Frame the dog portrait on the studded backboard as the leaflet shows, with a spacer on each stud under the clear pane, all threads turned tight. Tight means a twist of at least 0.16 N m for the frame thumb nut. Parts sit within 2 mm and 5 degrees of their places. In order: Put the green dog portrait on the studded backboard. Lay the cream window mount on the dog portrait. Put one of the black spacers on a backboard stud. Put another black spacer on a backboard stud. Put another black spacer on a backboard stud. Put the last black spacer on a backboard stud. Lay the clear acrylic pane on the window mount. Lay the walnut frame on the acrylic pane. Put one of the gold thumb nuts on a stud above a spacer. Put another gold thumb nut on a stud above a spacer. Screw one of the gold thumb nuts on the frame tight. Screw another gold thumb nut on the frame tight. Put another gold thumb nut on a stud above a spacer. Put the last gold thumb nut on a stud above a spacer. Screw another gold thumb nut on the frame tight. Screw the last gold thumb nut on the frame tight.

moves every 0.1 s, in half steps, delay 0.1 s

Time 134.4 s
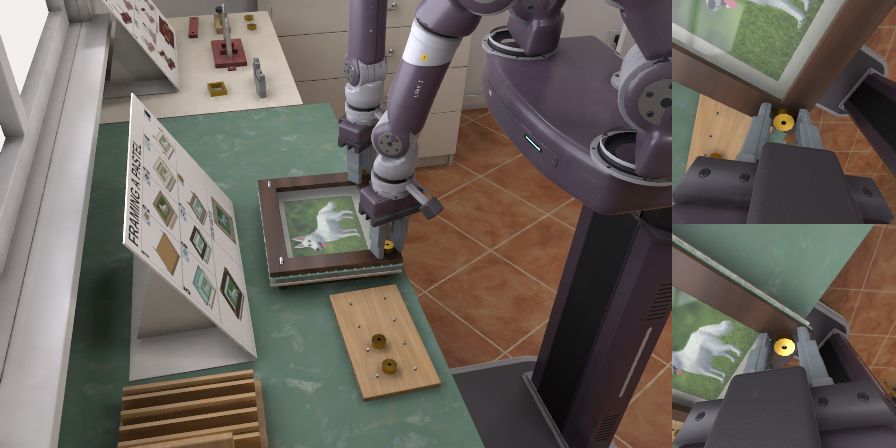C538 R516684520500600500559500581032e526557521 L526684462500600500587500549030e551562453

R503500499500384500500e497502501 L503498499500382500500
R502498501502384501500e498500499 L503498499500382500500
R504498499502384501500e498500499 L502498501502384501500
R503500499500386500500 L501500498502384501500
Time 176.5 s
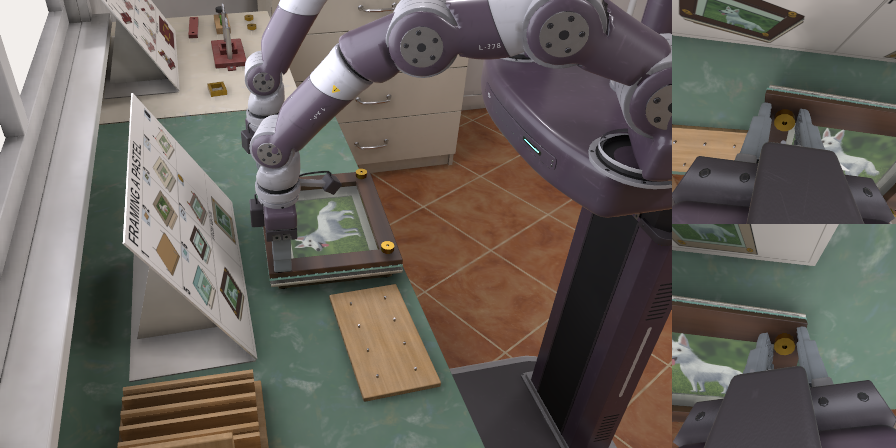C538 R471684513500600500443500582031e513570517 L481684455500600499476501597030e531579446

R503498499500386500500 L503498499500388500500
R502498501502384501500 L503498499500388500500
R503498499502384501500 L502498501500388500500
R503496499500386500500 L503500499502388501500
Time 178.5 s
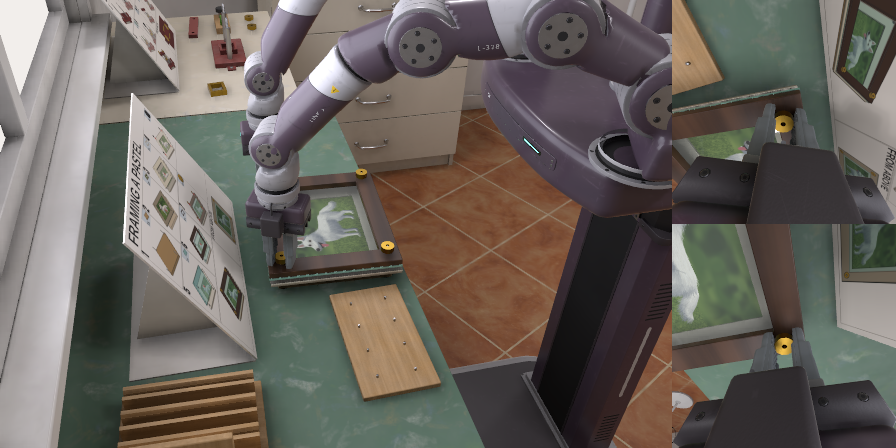C538 R471684513500600500401500484021e513570517 L480684455500600500403500522022e531579446

R503498499500614500500 L504498499500612500500
R503498499500614500500 L504498499500612500500
R503498499500614500500 L507498498498610499500
R503498499497614501500 L507498498498612499500
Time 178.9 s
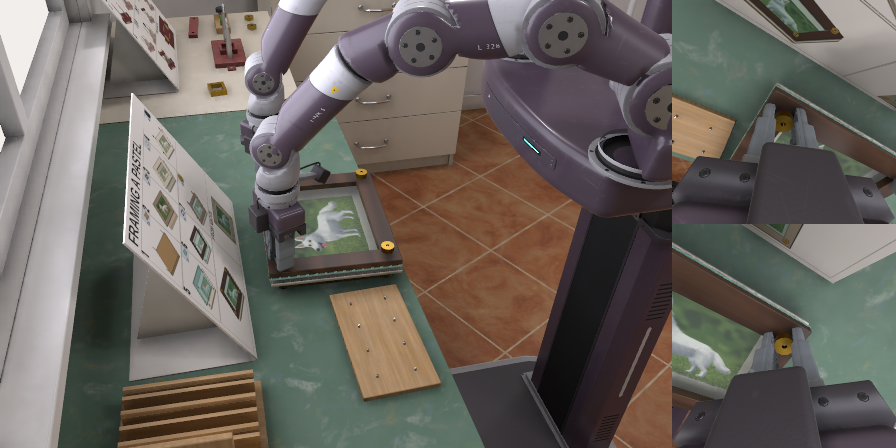C538 R471684513500600500421500562021e513570517 L480684455499600500449500586022e531579446

R503498499497614501500 L507498498498612499500
R502498501500616500500 L507498498498612499500
R502498501500616500500 L506498496498612499500
R502498501498614499500 L506498496498612499500
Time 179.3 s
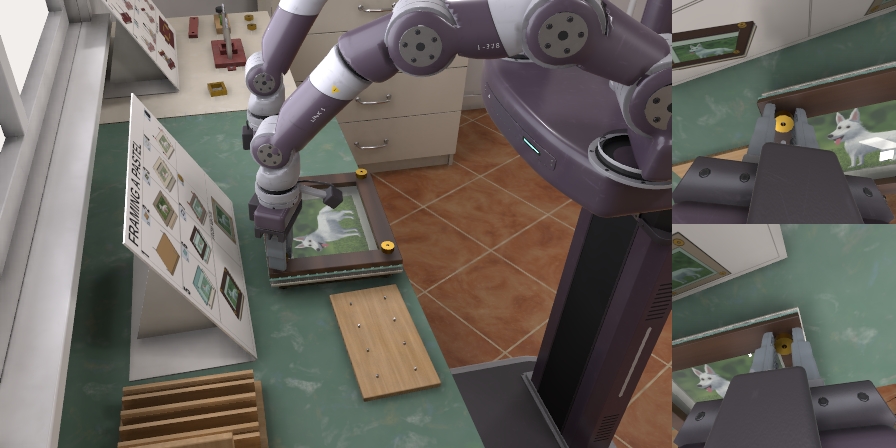C538 R471684513500600500502500600021e513570517 L480684455499600500536500593022e531579446

R502498501498614499500 L506498496498612499500
R502498501500614500500 L506498496497612501500
R502498501499614502500 L504498495497612501500
R502498501499614502500 L504498495497612501500
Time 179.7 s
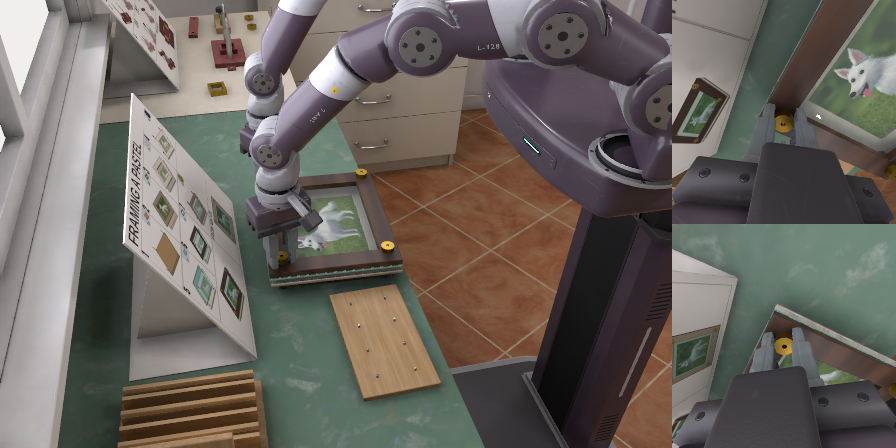C538 R471684513500600500575500566021e513570517 L480684455500600501593500538022e531579446

R502498501500616500500 L504498495497612501500
R502498501500616500500 L504498495497612501500
R502498501500614500500 L502498494499612502500
R502498501500614500500 L502498494499612502500
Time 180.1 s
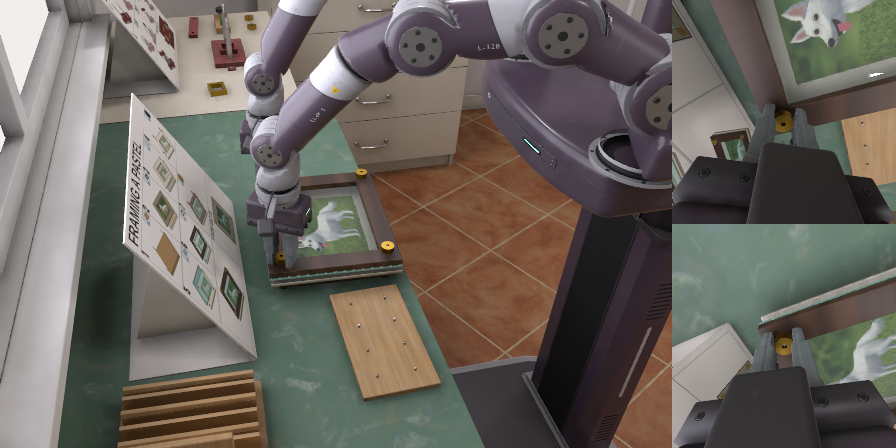C538 R471684513500600500599500489021e513570517 L481684455500600501591500459022e531579446

R502498501500616500500 L502498494499612502500
R502498501500614500500 L501498496499612502500
R503498499500606500500 L501498496499604502500
R503498499500570500500 L501498496499568502500
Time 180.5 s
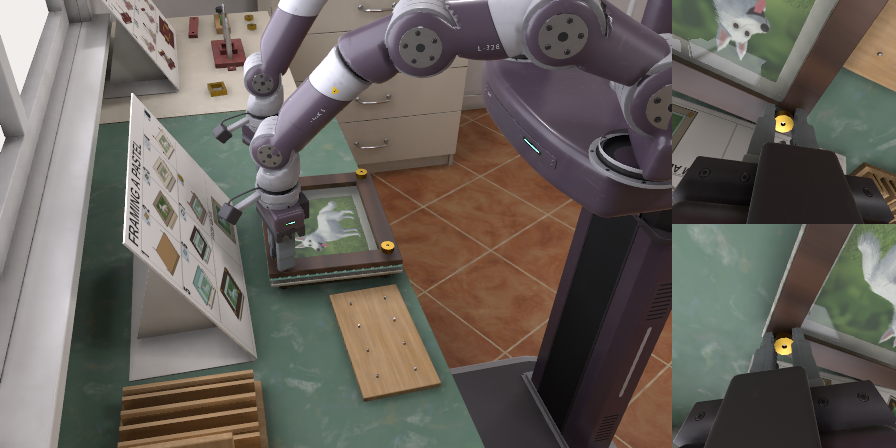C538 R471684513501600500567500426021e513570517 L481684455501600501543500410022e531579446

hold
hold
hold
hold
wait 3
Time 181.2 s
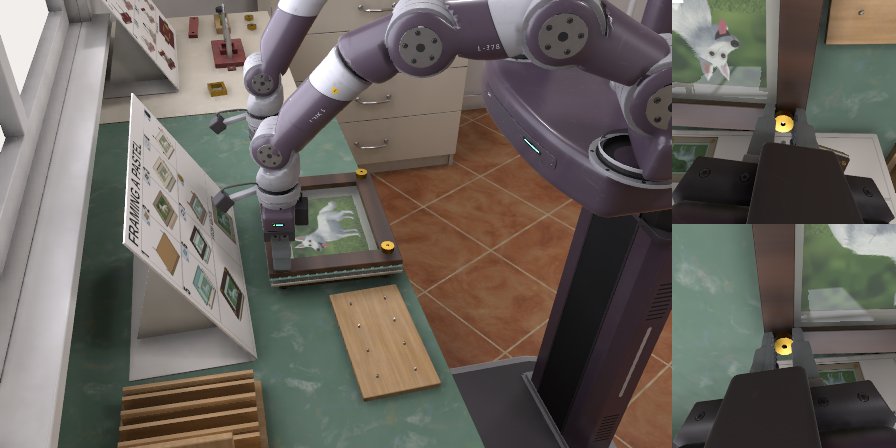C538 R471684513501600500532500405021e513570517 L481684455501600501504501400022e531579446

R503498499500500500511 L501498498499500502510
L501498496499500502509
Le509518499
Le508518496
R503498499499476502500 L502498501500474500500
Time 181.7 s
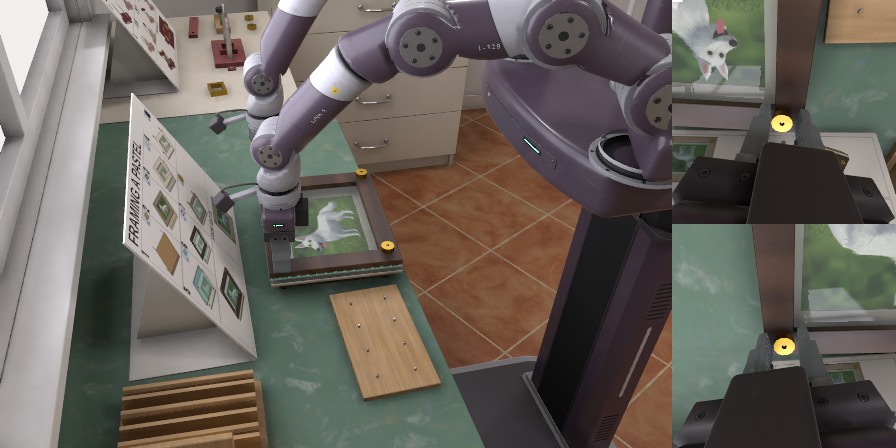C538 R471684513501600500532500405032e513570517 L481684455500600500504500400031e531579446

R503498499499432502500 L502498501500432500500
R503498499500398500500 L502498501500400500500
R503498499502386501500 L503498499500390500500
R503498499502386501500 L503498499502388501500
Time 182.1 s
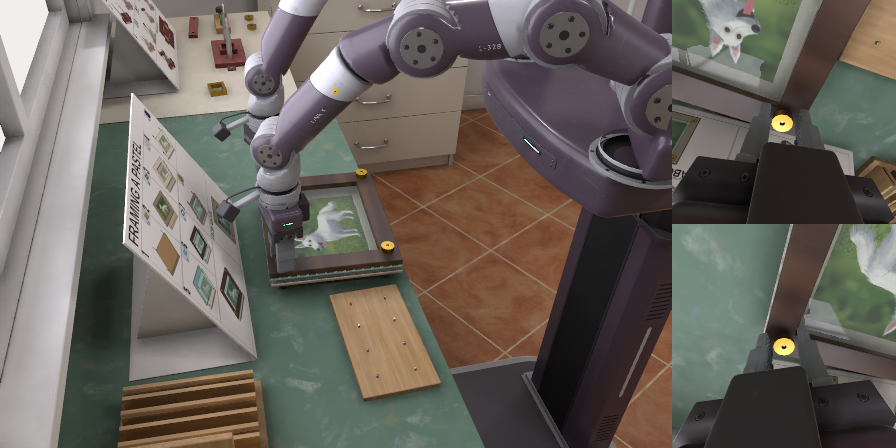C538 R471684513500600500568500427032e513570517 L481684455500600500544500410031e531579446

R503496499500386500500 L503498499502388501500
R503496499500386500500 L503498499501388498500
R502498501500386500500 L503498499501388498500
R502500501502386501500 L503498499500388500500
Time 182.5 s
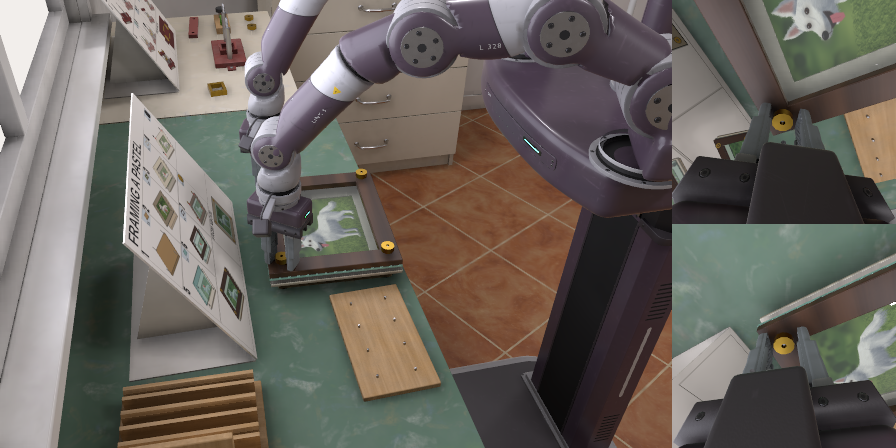C538 R471684513500600500600500500032e513570517 L481684455500600500595500469031e531579446

R503498499502386501500 L503498499500388500500
R503496499500384500500 L503498499500388500500
R503498499500386500500 L503498499502388501500
R503498499502386501500 L503498499502390501500
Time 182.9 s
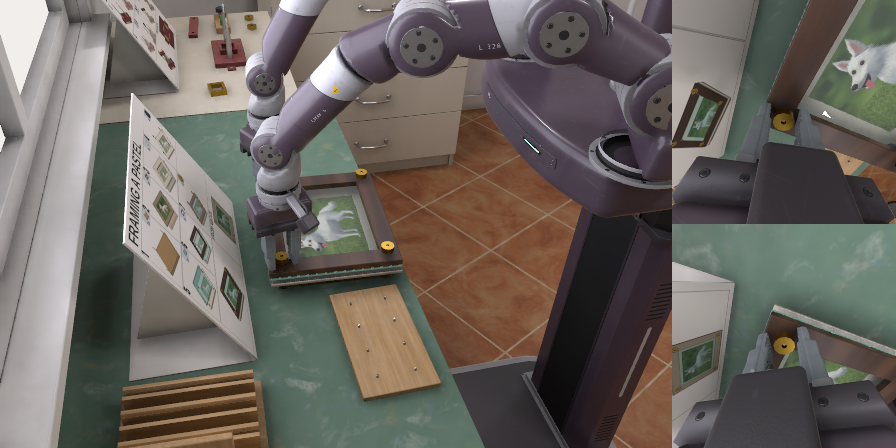C538 R472684513499600500575500567032e513570517 L481684455500600500592500539031e531579446

R503498499502386501500 L503498499501388498500
R503498499500386500500 L503498499501388498500
R503498499500386500500 L502498501500388500500
R502498501502384501500 L503498499502388501500
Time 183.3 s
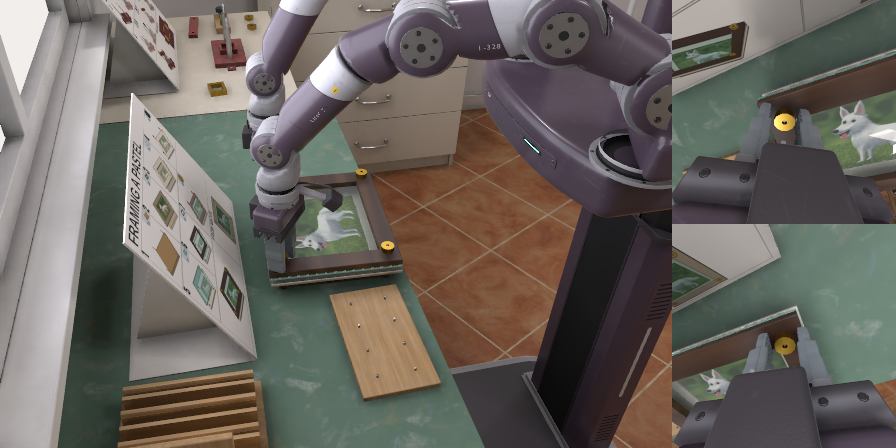C538 R472684513500600500491500600032e513570517 L481684455500600500526500597031e531579446

R502498501502384501500 L503498499502388501500
R503498499502386501500 L503498499500388500500
R503496499502386501500 L503498499500388500500
R503498499502386501500 L503498499500388500500
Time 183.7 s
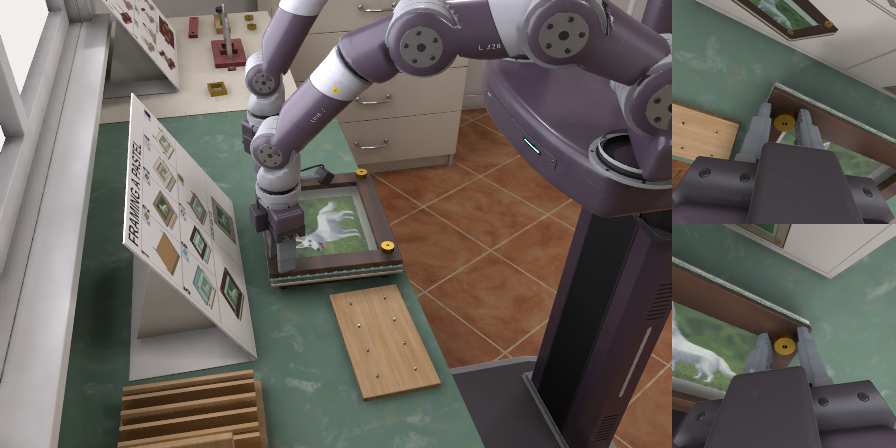C538 R472684513500600499421500561032e513570517 L481684455500600499448500585031e531579446

R503498499500386500500 L503498499502388501500
R503498499500386500500 L502498501502388501500
R503498499502386501500 L503498499500388500500
R503498499502386501500 L503498499500388500500
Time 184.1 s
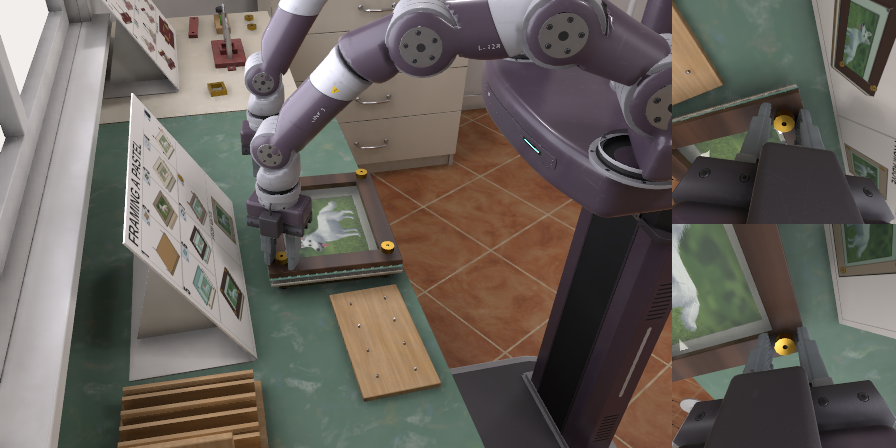C538 R472684513500600499401500483032e513570517 L481684455500600500402500521031e531579446

R503498499500386500500 L503498499500390500500
R502496501500410500468 L503498499502412501469
R502498501500454500500 L503498499502454501500
hold
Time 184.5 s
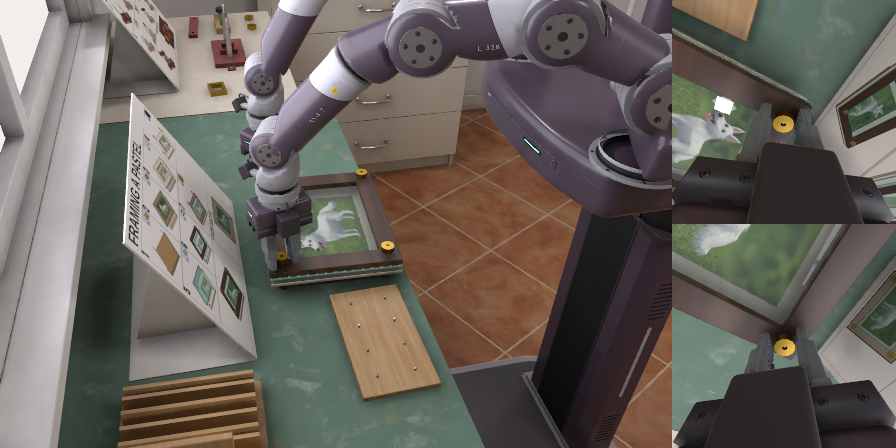C538 R472684513501600500441500419022e513570517 L481684455501600500414500449021e531579446

hold
R503498499499524502500 L503498499500526500500
R503498499499568502500 L503498499500568500500
R503498499500602500500 L503498499500600500500
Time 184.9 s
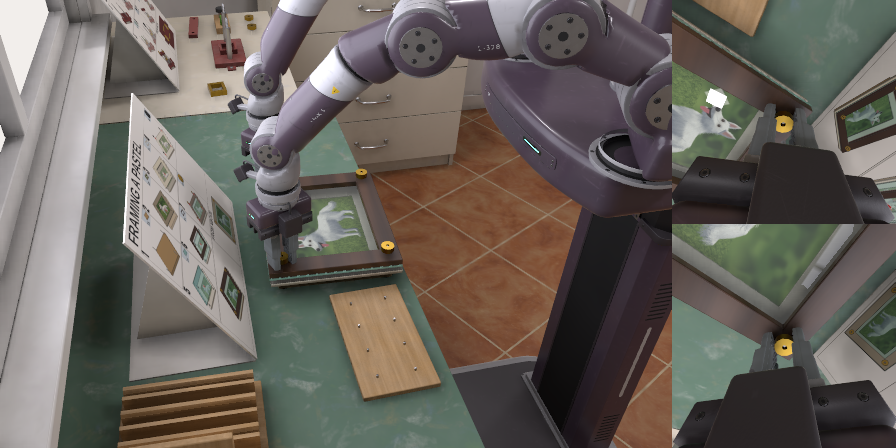C538 R472684513501600500445500417021e513570517 L481684455500600500416500445020e531579446

R503498499500614500500 L503498499499610502500
R503498499500614500500 L503498499499612502500
R503498499500614500500 L504498499497612501500
R503498499498614499500 L504498499497612501500
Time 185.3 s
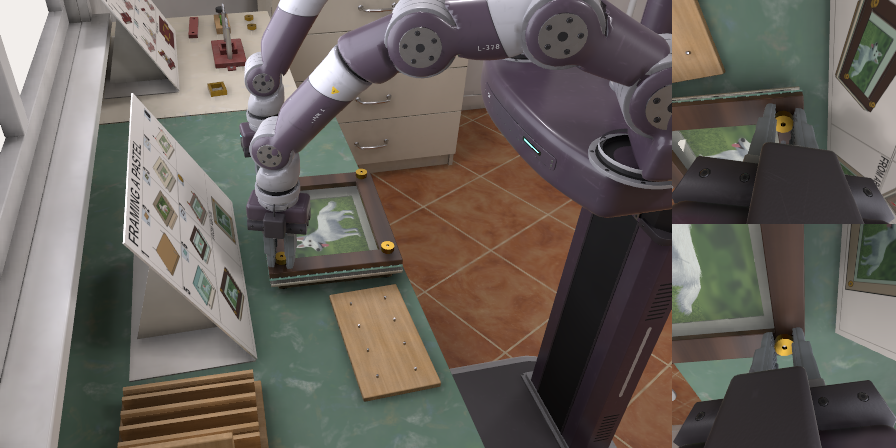C538 R471684513500600500401500483021e513570517 L480684455500600500402500522020e531579446

R503498499498616499500 L504498499500612500500
R504498499500616500500 L504498499500612500500
R504498499500614500500 L504498499500612500500
R504498499500614500500 L505498497498612499500
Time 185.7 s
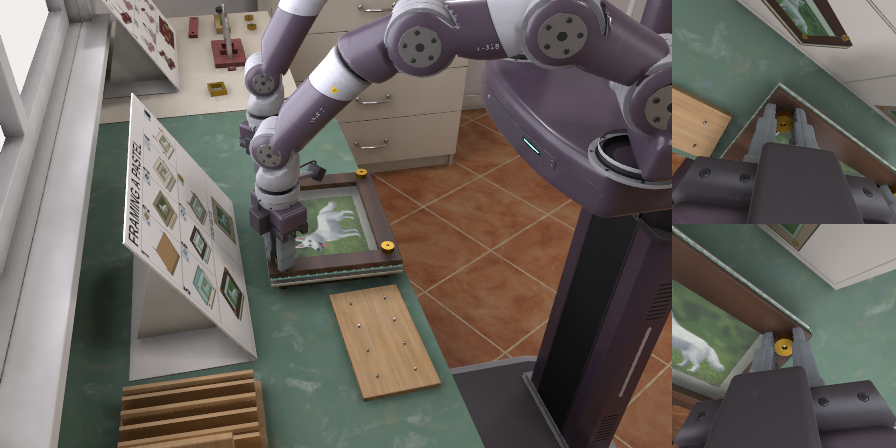C538 R471684513500600500421500562021e513570517 L480684455500600500448500586020e531579446

R504498499498614499500 L505498497498612499500
R504498499498614499500 L505498497500612500500
R504498499498616499500 L505498497500612500500
R504498499500616500500 L506498496497612501500
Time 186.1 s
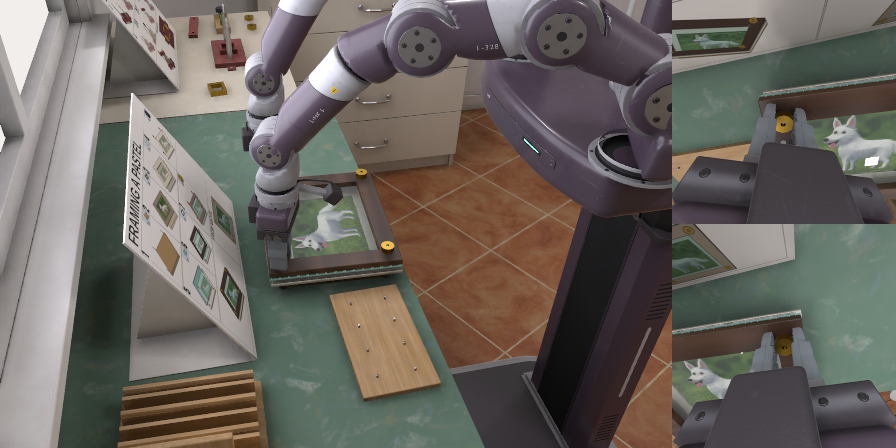C538 R471684513500600500492500600021e513570517 L480684455500600500526500596020e531579446

R505498497500614500500 L506498496499612502500
R505498497500614500500 L506498496497612501500
R505498497498614499500 L506498496497612501500
R505498497498614499500 L504498495497612501500
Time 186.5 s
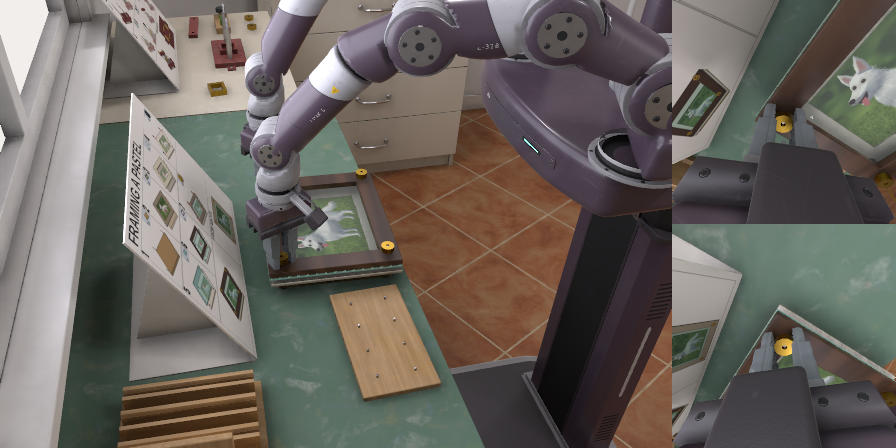C538 R471684513500600501568500573021e513570517 L480684455500600501588500548020e531579446

R503498497500614500500 L504498495497614501500
R503498497500614500500 L504498495497612501500
R503498497500616500500 L504500495499612502500
R503498497499616502500 L502500494499612502500
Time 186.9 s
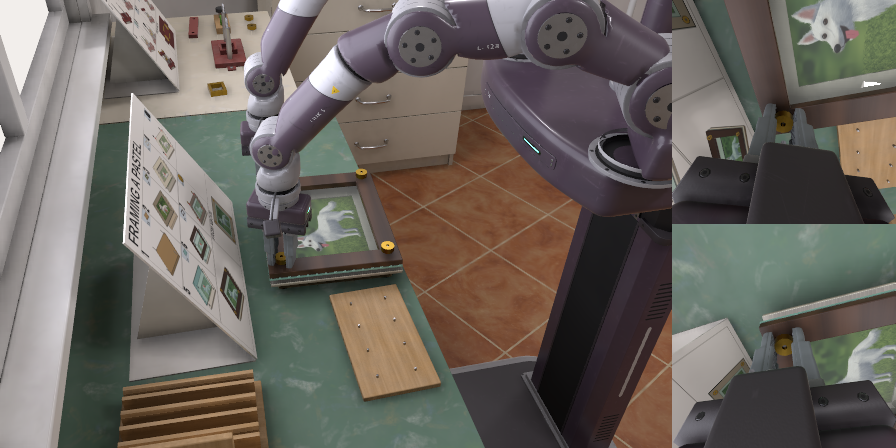C538 R471684513500600501599500510021e513570517 L481685455500600501598500478020e531579446

R503498497499614502500 L502500494499612502500
R503498497498614499500 L502500494499612502500
R503498497498614499500 L501500496499612502500
R503498497500590500500 L501500496499588502500
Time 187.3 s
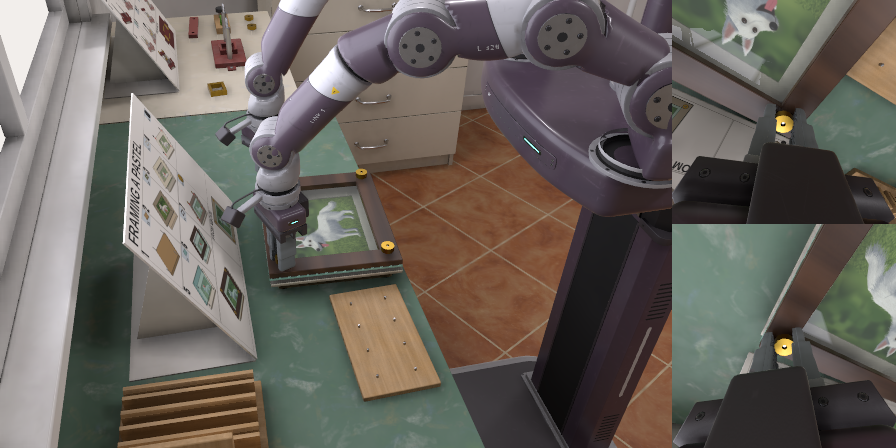C538 R472684513500600500567500426021e513570517 L481685455501600501543500410020e531579446

R503498499500546500500 L501500496499546502500
hold
R503498499500502500500
hold
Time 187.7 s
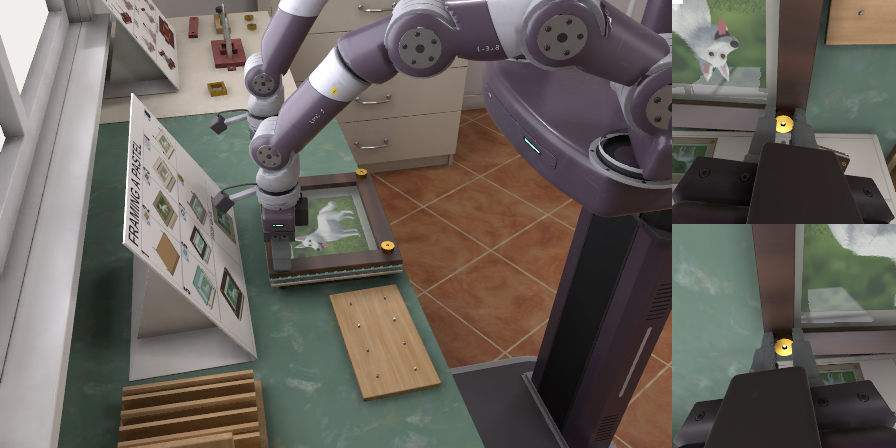C538 R472684513501600500532500405021e513571517 L481685455501600500504500400020e531579446

hold
R501498498500500500510 L501500496499500502510
hold
hold
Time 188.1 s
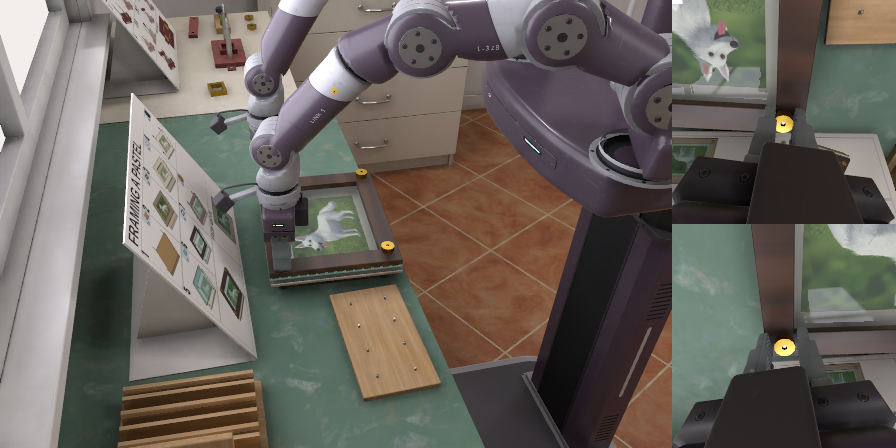C538 R472684513501600500532500405031e513571517 L481685455501600500503500400020e531579446

hold
R503498499500474500500 L501498498500474500500
R503498499502430501500 L501498498500430500500
R503498499502398501500 L501498498500400500500
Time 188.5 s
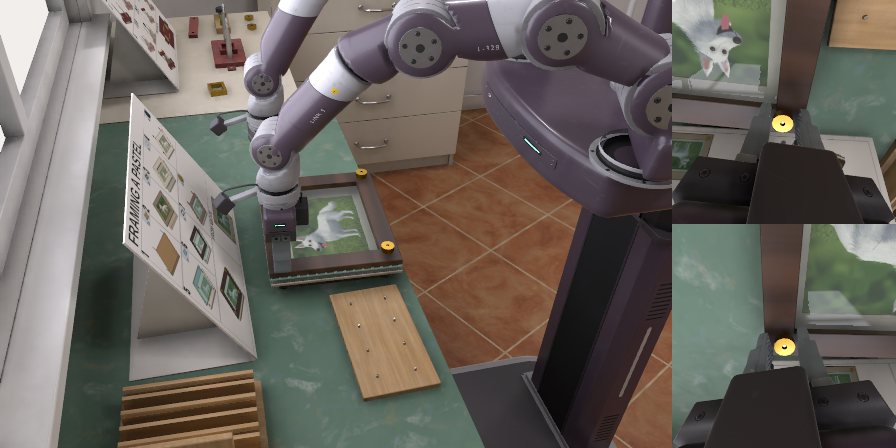C538 R471684513501600500544500410031e513571517 L481685455501600500516500401030e531579446

R503496499500388500500 L503498499500390500500
R503496499500386500500 L504498499502388501500
R503498499500386500500 L504498499502386501500
R503498499500386500500 L503500499500388500500
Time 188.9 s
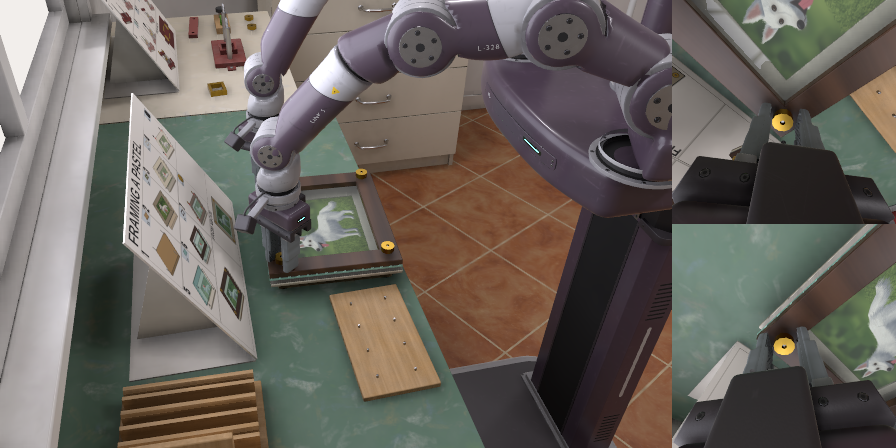C538 R471684513500600501595500470031e513570517 L481685455500600501582501442030e531579446

R503498499500386500500 L501500498501388498500
R503498499500386500500 L502500501501388498500
R503498499500386500500 L504500501500388500500
R502498501500386500500 L504498501500388500500
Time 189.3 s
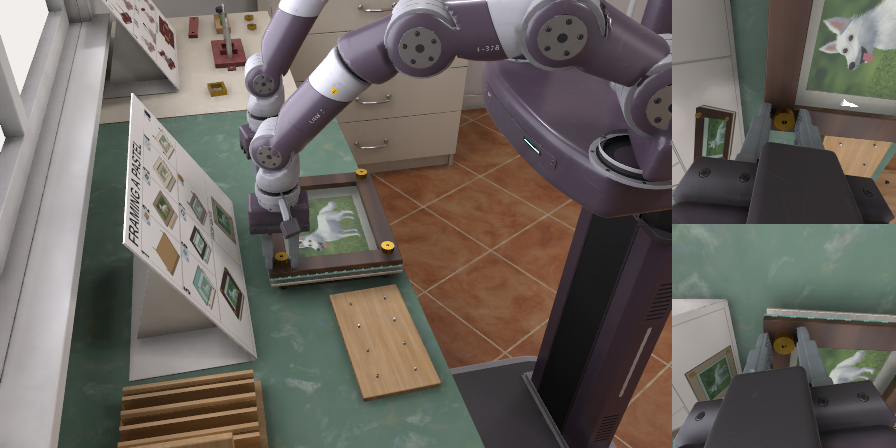C538 R472684512500600500587500550031e513570517 L481685454500600500598500520030e531579446

R502498501502386501500 L502498501502388501500
R502498501502384501500 L503498499502388501500
R501498498500384500500 L503498499502388501500
R503498499500386500500 L503498499500388500500
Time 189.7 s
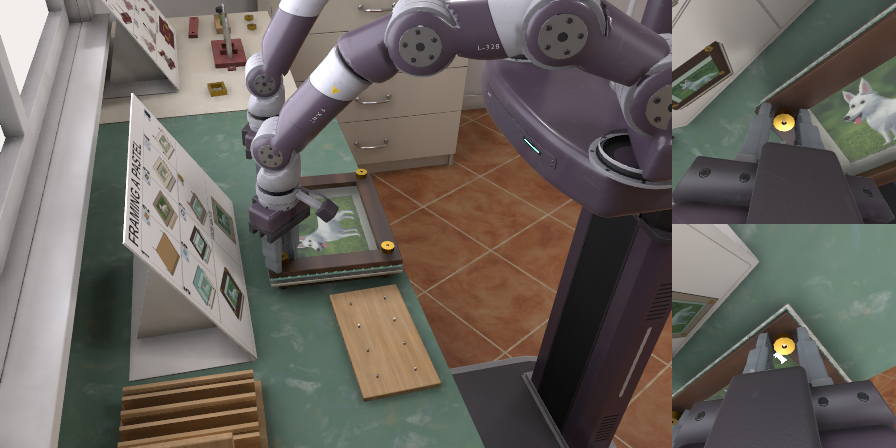C538 R472684513500600500522500598031e513570517 L481685455500600500553500585030e531579446

R503498499500386500500 L503498499500388500500
R503498499500386500500 L503498499502388501500
R503498499502386501500 L503498499502388501500
R503498499502386501500 L503498499501388498500
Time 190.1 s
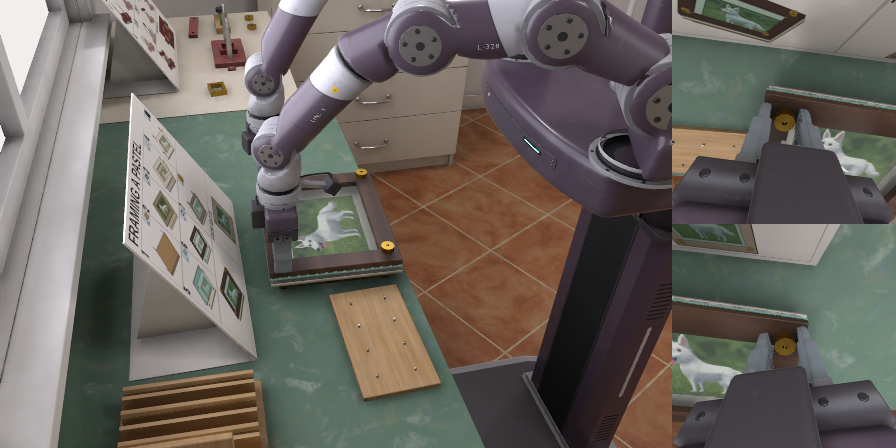C538 R471684513500600499443501582031e513570517 L481685455499600500476500597030e531578446

R503498499500386500500 L502500501501388498500
R502498501500386500500 L503498499500388500500
R502498501499386502500 L501498498499388502500
R503498499501384503500 L501498498502388501500
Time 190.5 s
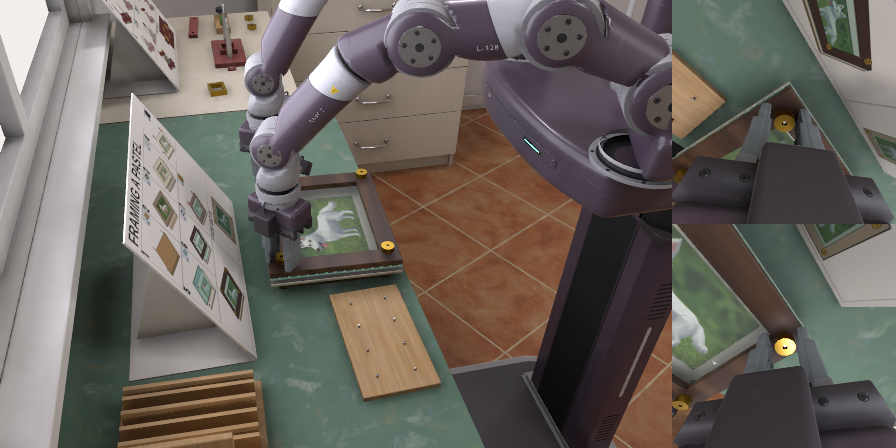C538 R472684513500600499401501514031e513571517 L481685455500600499413501549030e531579446

R503498499502384501500 L503498499502390501500
R503496499502386501500 L503498499500388500500
R503496499500386500500 L502498501500388500500
R503498499500410500469 L502498501500412500469
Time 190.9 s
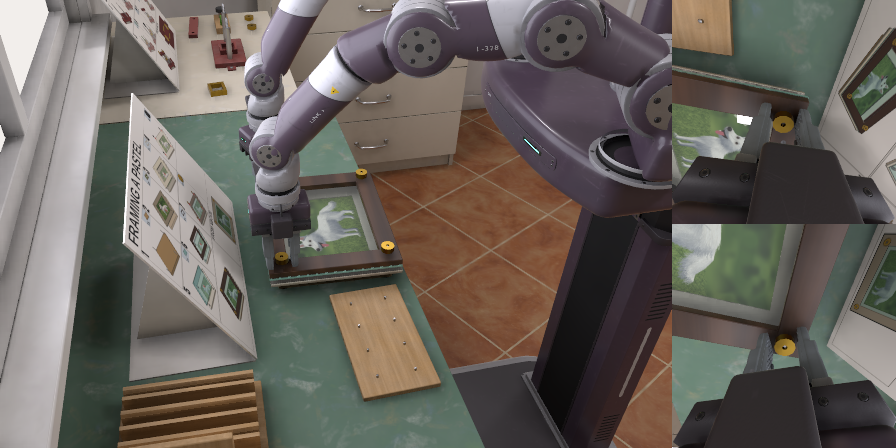C538 R472684513500600500423500436031e513571517 L481685455501600500404500471030e530579446

R502498501500454500500 L503498499500456500500
L503498499500488500500
hold
R503498499500526500500 L503498499500524500500
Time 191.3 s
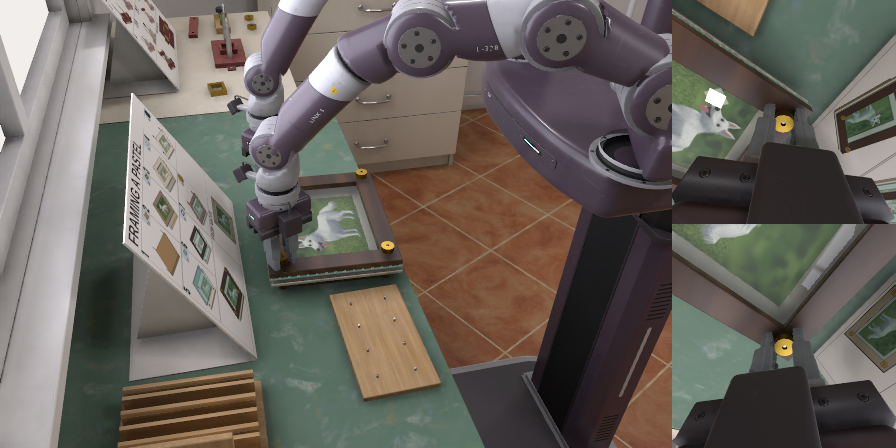C538 R472684513501600500446500416022e513571517 L481685455501600500417500444022e530579446

R503498499500570500500 L503498499500568500500
R503498499500604500500 L503498499499602502500
R503498499500616500500 L503500499499612502500
R502498501500618500500 L503500499500614500500
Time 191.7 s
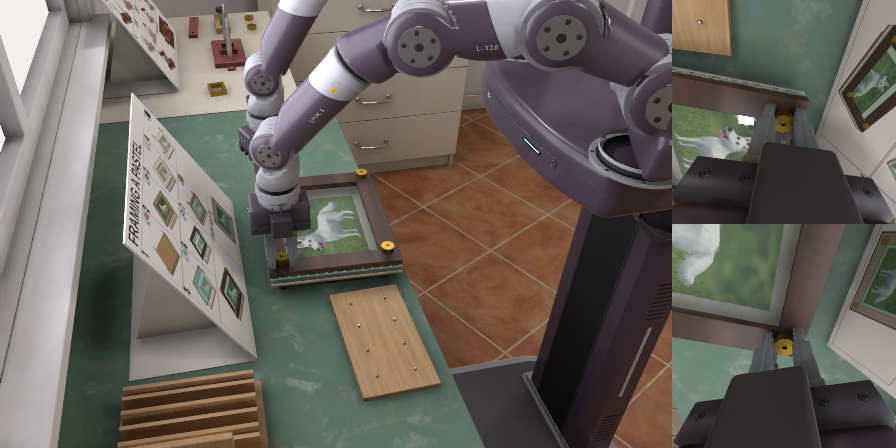C538 R472684513500600500411500455022e513570517 L481685455500600500400500492022e530579446

R502498501500618500500 L503500499500614500500
R502498501500616500500 L503500499500614500500
R503498499500616500500 L504500499499614502500
R504498499500618500500 L505500497499614502500
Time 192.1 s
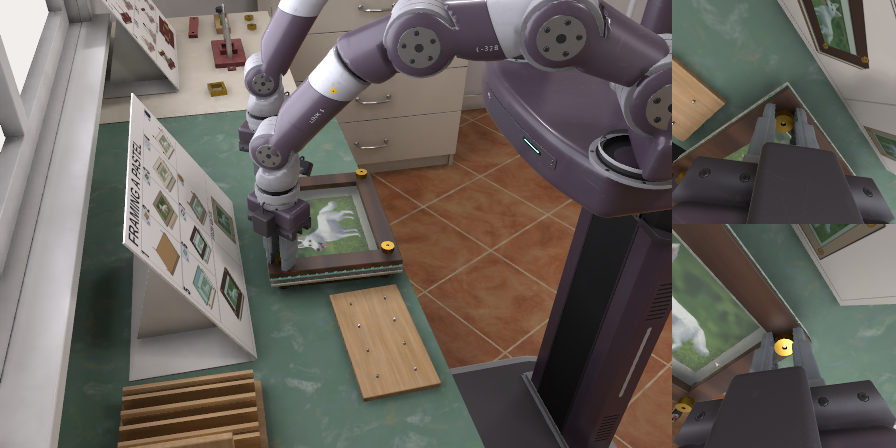C538 R471684513500600500407500537022e513570517 L480685455500600500426500568022e530579446

R504498499498618499500 L505500497500614500500
R504498499498616499500 L505500497500614500500
R504498499500616500500 L505500497500614500500
R504500499500618500500 L505500497499614502500
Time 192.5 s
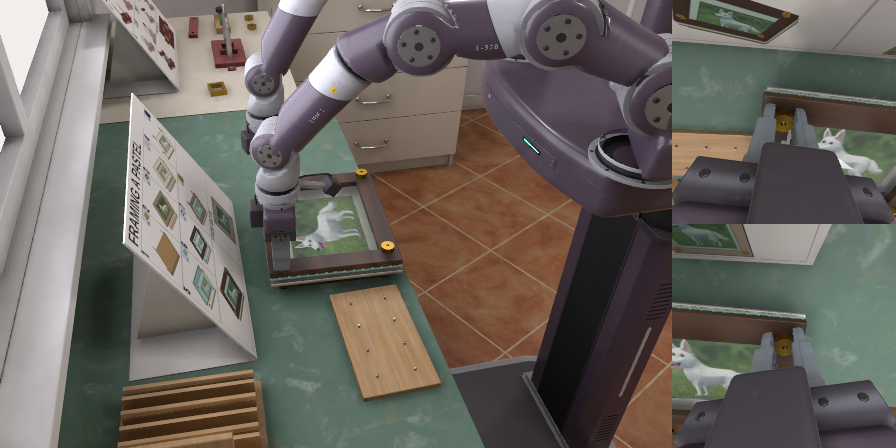C538 R471684513500600500466500594022e513570517 L480685455500600500500500600021e530579446

R504500499500618500500 L505500497499614502500
R504500499498616499500 L503500497498614499500
R505500497498616499500 L503500497498614499500
R505500497498618499500 L503500497499614502500
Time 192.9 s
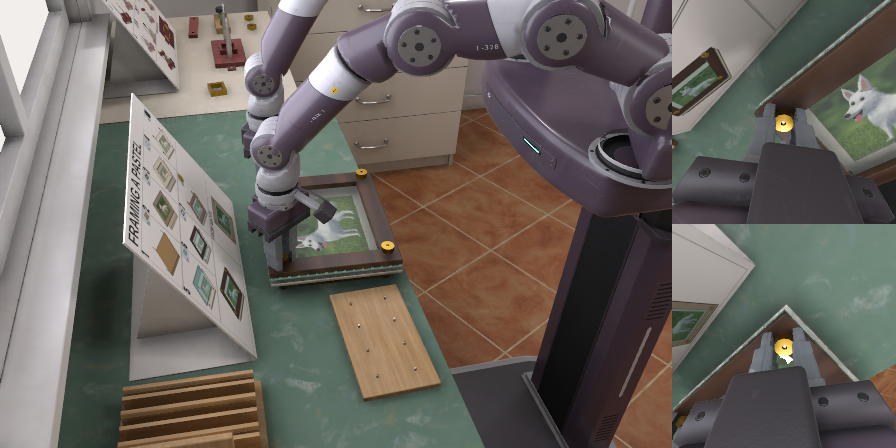C538 R471684513500600500539500592022e513570517 L480685455500600500566500575021e530579446

R505500497500618500500 L503500497499614502500
R505500497500616500500 L503500497499614502500
R503500497500616500500 L503500497497614501500
R503500497497592501500 L503500497497590501500
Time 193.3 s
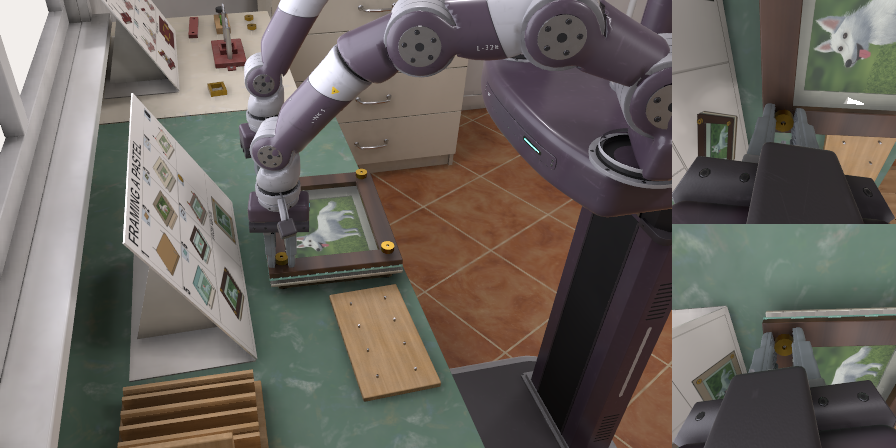C538 R471684513500600501597500522022e513571517 L481685455500600501600500493022e530579446

R503500497499548502500 L503500499500548500500
R503498499500514500500
hold
Le514516496
